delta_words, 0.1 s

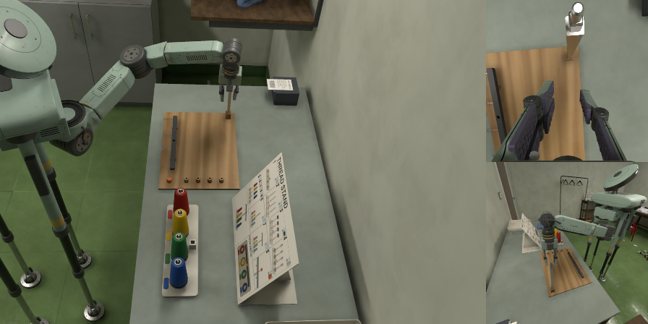R 39 1191 1416, 0 98 18, 100 1 -2, 36. Base. Camera 2187, 6 74 66, 100 -8 0

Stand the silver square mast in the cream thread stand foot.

R right 8 away 24 ccw 4 B500500500
